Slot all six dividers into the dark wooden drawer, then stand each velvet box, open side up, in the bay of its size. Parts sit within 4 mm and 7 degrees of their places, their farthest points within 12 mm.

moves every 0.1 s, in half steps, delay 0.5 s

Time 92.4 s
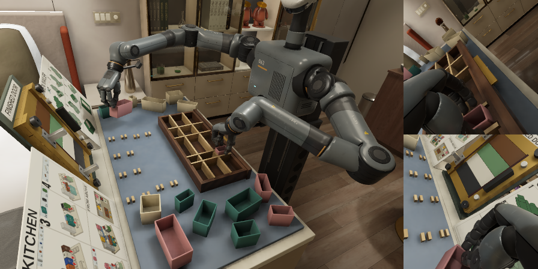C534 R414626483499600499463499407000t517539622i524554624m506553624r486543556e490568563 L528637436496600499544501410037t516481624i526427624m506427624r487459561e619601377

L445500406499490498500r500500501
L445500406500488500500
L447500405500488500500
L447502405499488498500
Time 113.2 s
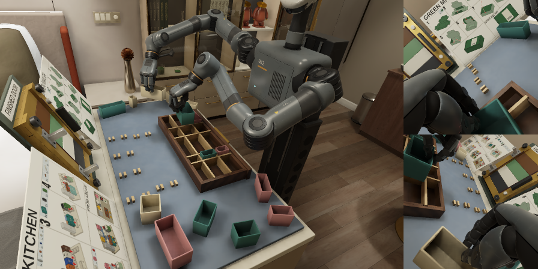C534 R447626529499600499480499402000t517541624i524556625m506554625r486543556e520555601 L482623482498600500593501536000t516461623i524447625m506446624r487458557e551604412

L500498497500500500500t503485495i499509496m500505498r500499499
L500500500
L500512500e498490497
L499524498e497482490
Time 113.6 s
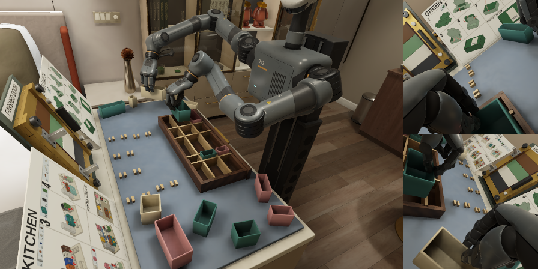C534 R447626529499600499480499402000t517540624i524555625m506554625r486543556e520555601 L478626489497600500590502544000t516461623i524447625m506446624r487458557e544599421

L500530497e500492493
L502532499e503506498
L502538499e504512499
L500540500
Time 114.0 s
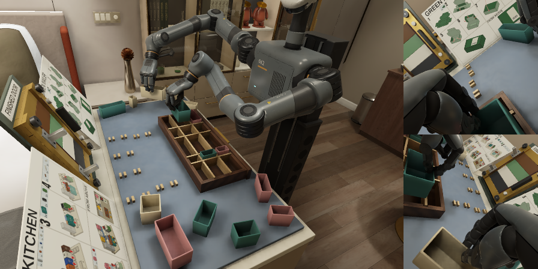C534 R447626529499600499480499402000t517540624i524555625m506554625r486543556e520555601 L478626489497600500590502544000t517461623i524447625m506446624r486457556e544599421

L500534500
L500526500
L502516499
L502506499
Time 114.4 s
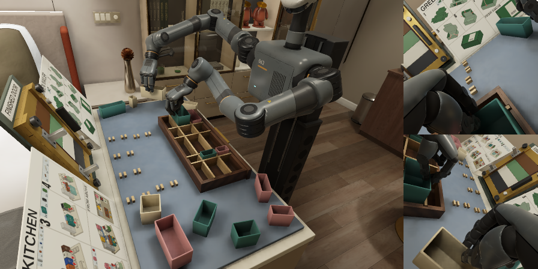C534 R447626528499600499480499402000t517540624i524555625m506554625r486543556e520555601 L478633489497600500590502544000t517461623i524447625m506446624r486457556e545598419

hold
L500504500499498498500
hold
hold
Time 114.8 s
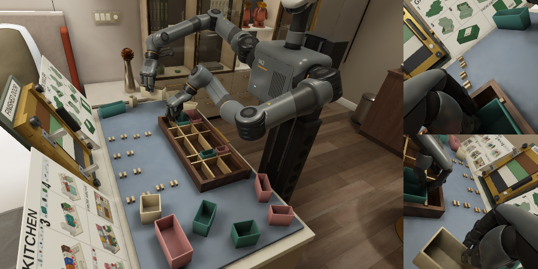C534 R447626528499600499480499402000t517540624i524555625m506554625r486543556e520555601 L478640489497600500590502544000t517461623i524447625m506446624r486457556e546600419

R507500493500494500500t503515494i499491496 L502502499t502489496i499507497m500503499
R516498484500488500500 L502500499t501496499i500502499m500501500
R526498474500478500500 L502498499t500501500i500499500m500499500
R536498467501470502500 L500490500t500501500i500499500
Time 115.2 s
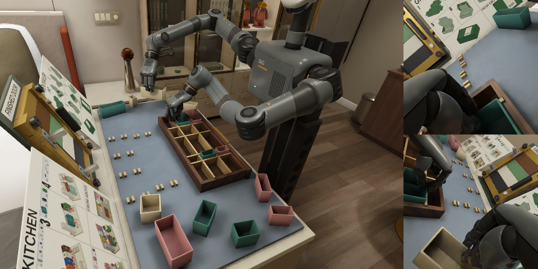C534 R447626529499600499480499402000t517540624i524555625m506554625r486543556e520555601 L478640489497600500589502545000t517461623i524447625m506446624r486457556e546601419

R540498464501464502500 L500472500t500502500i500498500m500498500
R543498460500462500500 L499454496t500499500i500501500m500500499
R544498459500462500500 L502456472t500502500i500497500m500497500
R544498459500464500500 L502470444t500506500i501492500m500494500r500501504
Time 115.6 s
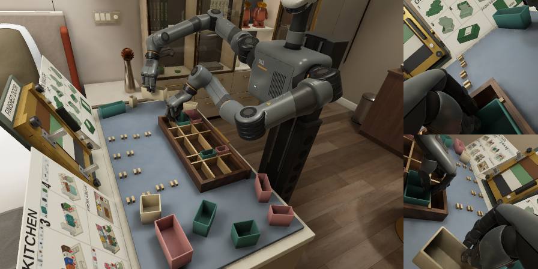C534 R449626526499600499486499401000t517540624i524555624m506554625r486543556e520555600 L478640489498600500589502545000t517462624i524446625m506446624r486457556e546601419

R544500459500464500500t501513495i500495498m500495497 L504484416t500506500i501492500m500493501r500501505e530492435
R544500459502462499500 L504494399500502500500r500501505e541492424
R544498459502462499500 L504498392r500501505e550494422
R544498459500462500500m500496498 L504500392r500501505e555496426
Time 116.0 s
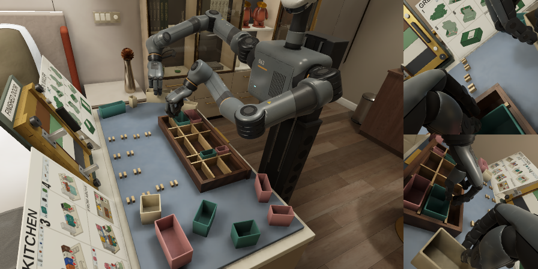C534 R457625518499600499513499401000t518543623i524553624m506551624r486543556e517556599 L478633488498600500589502545002t517463624i524445625m506445624r486457556e545599419

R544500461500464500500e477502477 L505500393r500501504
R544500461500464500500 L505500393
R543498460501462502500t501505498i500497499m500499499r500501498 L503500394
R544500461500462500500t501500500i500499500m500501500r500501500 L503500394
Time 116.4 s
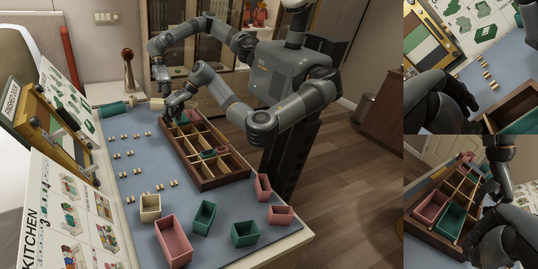C534 R467625510499600499540500408000t517544622i524554624m506550623r486543556e512558596 L478630469498600500590502544015t516469624i525437625m506438624r487458562e551597407

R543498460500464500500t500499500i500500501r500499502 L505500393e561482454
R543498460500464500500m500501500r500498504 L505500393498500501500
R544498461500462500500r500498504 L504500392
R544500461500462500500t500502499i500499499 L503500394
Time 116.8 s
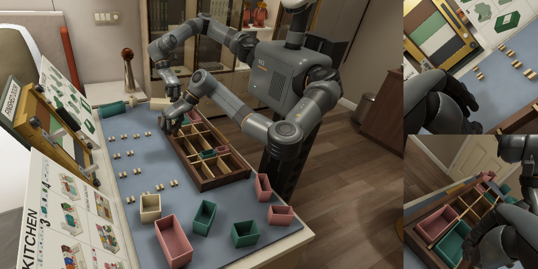C534 R476625501499600499563500423000t517545622i524554624m506550623r486543556e507559590 L479630446498600500590502544015t516469624i525437625m506437624r487460566e564596392

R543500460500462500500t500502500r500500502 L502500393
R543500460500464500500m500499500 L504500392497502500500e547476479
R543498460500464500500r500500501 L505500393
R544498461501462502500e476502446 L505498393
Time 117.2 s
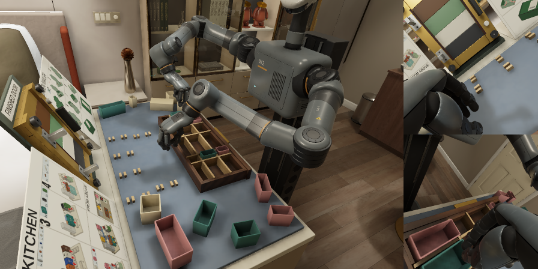C534 R486625492499600499583500444000t517542623i524555625m506552623r487542558e500561583 L480630423497600500590503544015t516469624i525437625m506437624r487460566e577593382

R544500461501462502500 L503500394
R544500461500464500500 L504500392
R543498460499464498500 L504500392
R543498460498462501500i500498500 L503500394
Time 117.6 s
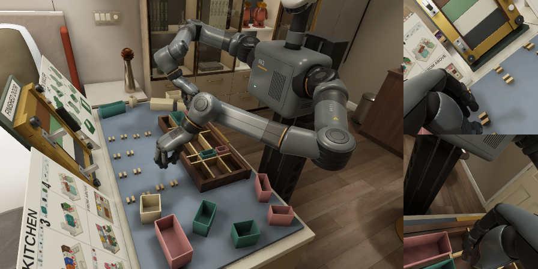C534 R495625484500600499595500468000t517543623i524556624m506552624r487542561e494564574 L481630400498600499590503543015t516469624i525437625m506437624r487460566e589590376

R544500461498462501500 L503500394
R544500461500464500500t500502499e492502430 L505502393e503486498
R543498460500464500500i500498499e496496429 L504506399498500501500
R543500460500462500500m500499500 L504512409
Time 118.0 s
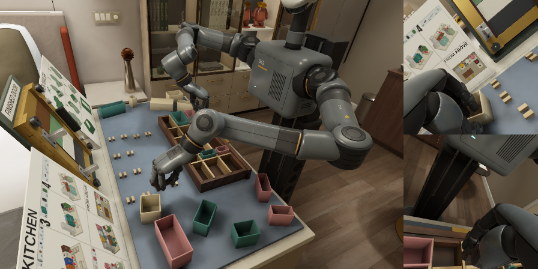C534 R504624475500600499600500496000t517543623i524556624m506552624r487541561e489565561 L482630376498600499590502543015t516469624i525437625m506437624r487460566e596586374

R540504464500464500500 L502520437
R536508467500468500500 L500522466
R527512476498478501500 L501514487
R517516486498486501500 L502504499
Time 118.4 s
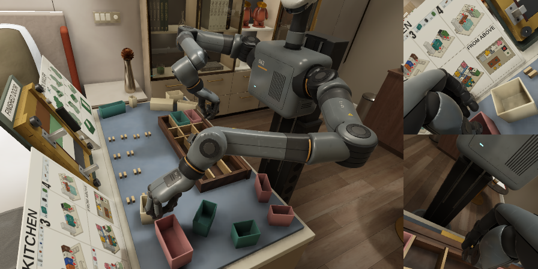C534 R514624467500600498597501524000t517543623i524555625m506552624r487541561e487567546 L483630354498600499590502543015t516469624i525437625m506437624r487460566e598584374

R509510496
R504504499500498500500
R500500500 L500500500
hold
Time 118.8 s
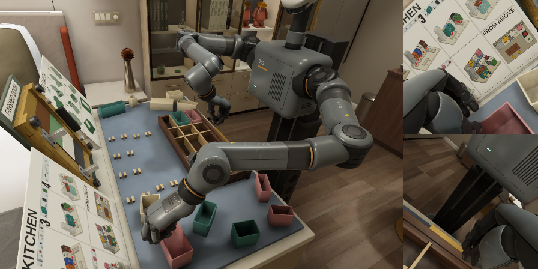C534 R522625459500600498588501548000t517543623i524555624m506551624r487541561e487568531 L484634342498600499590503543015t516469624i525437625m506437624r487460566e595585374

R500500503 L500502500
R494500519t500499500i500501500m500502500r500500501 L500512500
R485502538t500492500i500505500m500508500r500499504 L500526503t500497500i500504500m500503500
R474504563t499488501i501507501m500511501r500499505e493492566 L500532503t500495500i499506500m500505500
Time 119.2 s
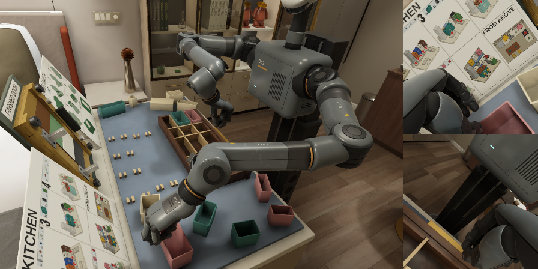C534 R524627457500600498586501551000t517543623i524555624m506551624r487541561e488570527 L484635342498600498590503543015t516469624i525437625m506437624r487460566e596585374

R465506586502500499500r500499504e495492582 L500528503t500495500i499506500m500505500
R462506598i500504500e501490598 L498516501t500495500i499506500m500505500
R460506602m500502500r500500501e508490597 Lt500495500i499506500m500505500
R459506605502498499500e516488599 L501500502t500495500i499506500m500505500
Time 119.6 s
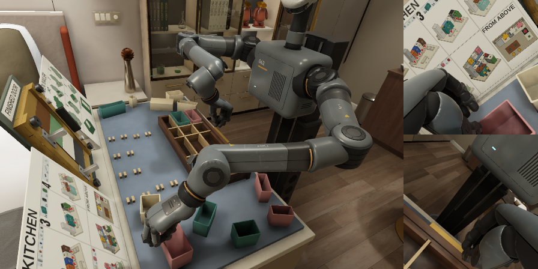C534 R523627460500600498586501551000t517542623i524556624m506552624r487541562e488570529 L484636341498600498590503543015t516469624i525437625m506437624r487460566e595586374

R458506603 Lt500499500i500503499m500501500
R458508603 Lt501493497i500505497m500502498r500500499
R458506603504500499500 L500498500t502487495i499507496m500504497r500500497
R458506603 L500492500t502483493i499508496m500506497
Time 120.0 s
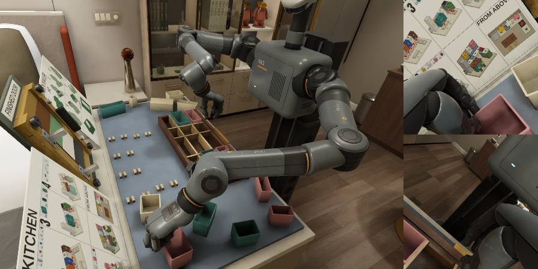C534 R515629478500600498586501551014t516531624i525562625m506562625r487540566e487568546 L483642342498600498590503543003t517463624i524444625m506443625r487460566e595588375

R458506603e547478577 L500480500r500500497
R458508603e550476567 L500466500t502485495i499509497r500500497
R458508603 L500452500
R458506603 L500444500r500500497
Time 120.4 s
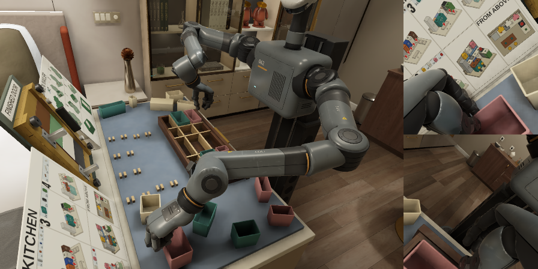C534 R506630501501600498585500552016t516531624i525563625m506563625r487540567e492566568 L483642342498600498590503543000t516463624i524447625m506446624r487460566e595588375

R458506603 L500440500
R457508602503498500500 L500448500m500506497r500499497
R457508602 L502464499
R460510595502500499500 L500482500
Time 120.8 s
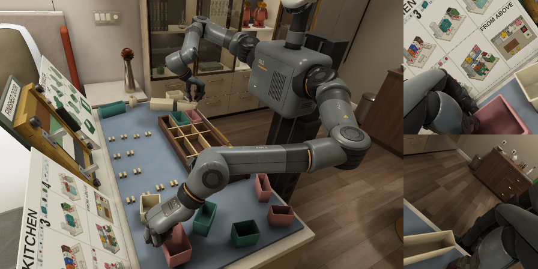C534 R497632523501600500585499552016t516531624i525563625m506563625r487540567e502562585 L483636342497600498590503543000t516461623i524447625m506446624r487459562e595587374

R462512588 L500494500r500499499
R472514567503500500500
R483514542
R491510519
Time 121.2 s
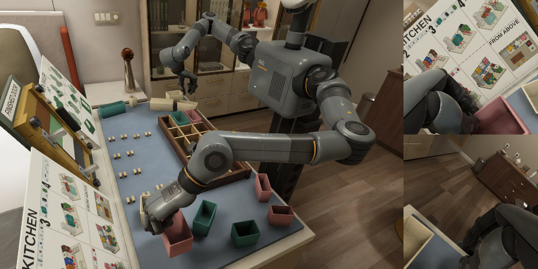C534 R488633546502600501585498553016t516531624i525563625m506563625r487540567e513558596 L484625342497600498590503543000t516461623i524447625m506446624r487459558e595583374

hold
hold
hold
L503498518
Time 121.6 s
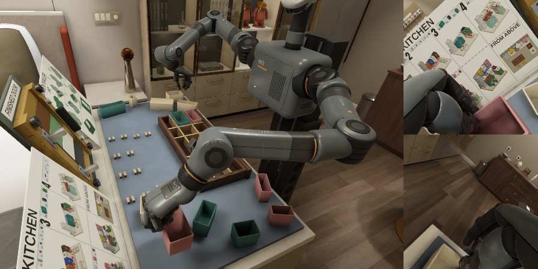C534 R481636563502600501585497552016t516531624i525563625m506563625r487540567e520556601 L484623342498600498590503543000t516461623i524447625m506446624r487458557e595582374

L505498538
L510498562
L514496581
L516498594500500497500e522488497
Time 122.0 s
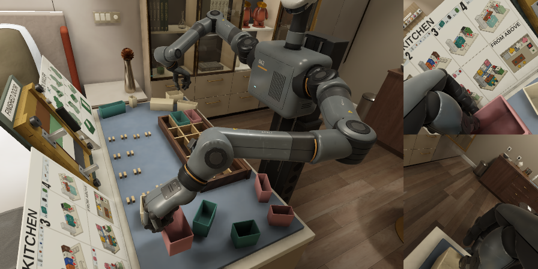C534 R481636564502600502585497552016t516531624i525563625m506563625r487540567e520557601 L484624342497600498590503543000t516461623i524447625m506446624r487458557e595582374

L516498602e518488497
R501500502 L514498603e512500499
L515498604e507504500
L515496604499500498500
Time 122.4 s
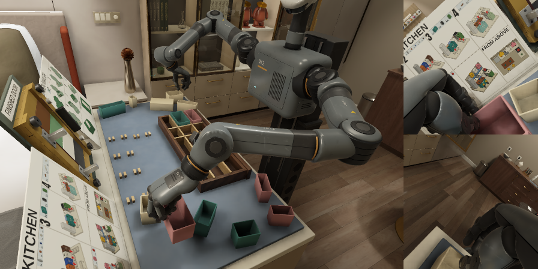C534 R481636564502600502585497553016t516531624i525563625m506563625r487540567e520557601 L485623351497600498590503543000t516461623i524447625m506446624r487458557e598582373

L517500603
L514498603
L516498602
L517498603500500497500
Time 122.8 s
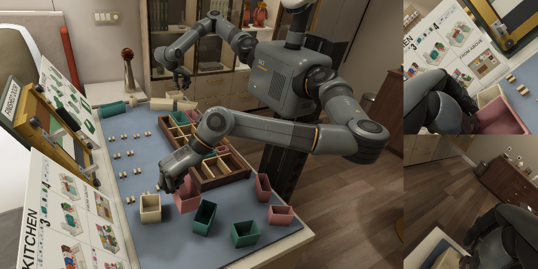C534 R481636564502600502585497552016t516531624i525563625m506563625r487540567e520557601 L488623373498600498590503543000t516461623i524447625m506446624r487458557e602581373

L517498603
L514498603e452510512
L514496603
L516498602500498497500
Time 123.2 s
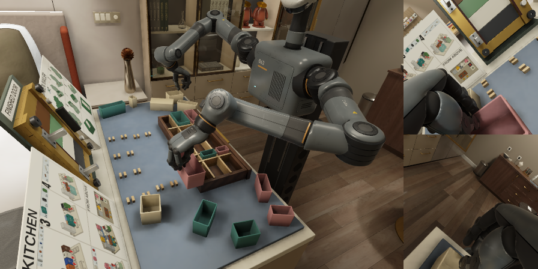C534 R481636564502600502585497552016t516531624i525563625m506563625r487540567e520556601 L491623395498600497590503543000t516461623i524447625m506446624r487458557e600582373

L516500599
L514504596
L513510587
L510514562
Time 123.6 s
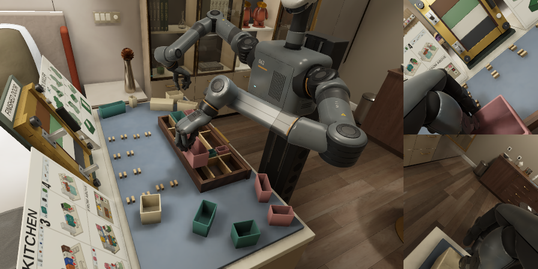C534 R481636564502600502585497552016t516531624i525563625m506563625r487540567e520556601 L495622417499600497590502544000t516461623i524447625m506446624r487458557e593585375

L507518534
L503514515t503485494r500499499
hold
hold
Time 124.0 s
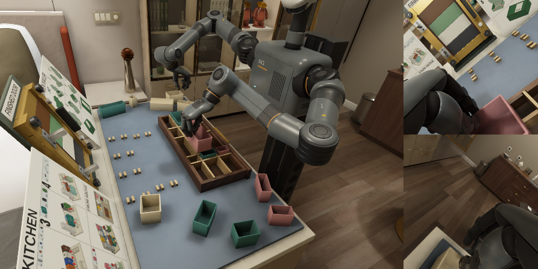C534 R481636564502600502585497552016t516531624i525563625m506563625r487540567e520556601 L498623439500600497590501545000t516461623i524447625m506446624r487458557e580589380

hold
R500514500 L502512499e503498498
R502526499t501504500i500497500m500497500 L502524499
R500530497t501506500i500495500m500495500 L499530498500502500500
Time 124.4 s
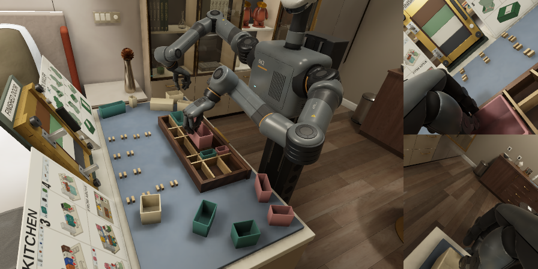C534 R481636564502600502585497552016t516531624i525563625m506563625r487540567e520556601 L499626446500600497590501545000t516461623i524447625m506446624r486457557e574593384

R502528499t500506500m500495500 L499534498
R500518500t500506500i500495500m500494500 L500538500
Rt500505500i500495500m500494500 L503540500
Rt500505500i500495500m500494500 L503534500
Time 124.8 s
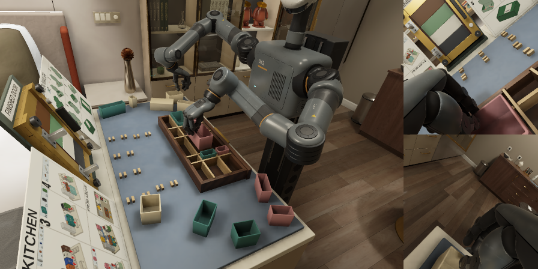C534 R481638564502600502585497553015t516531624i525563625m506563625r487540567e520557601 L499628446500600497590501544000t516461623i524447625m506446624r486457556e574593383

Rt500501499i500497499m500499499 L500526500
Rt501508497i500497499m500497498r500500499 L500516500
R500498500t502514495i500495498m500495497r500500497 L500508500
R500492500t502518493i499493497m500493496
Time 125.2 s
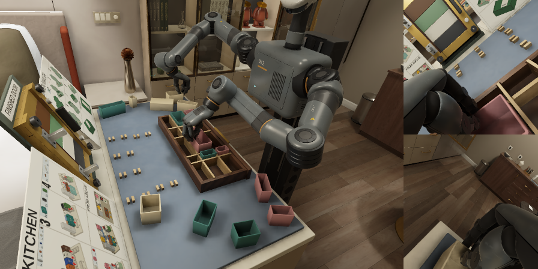C534 R481643564502600502585497552002t517538624i524557625m506556625r487540567e518559600 L499635445500600497590501544000t516461623i524447625m506446624r486457556e575595383

R500482500t502516494r500500497
R500468500i499492497m500492496r500500497
R499454498r500500497
R499444498r500500497
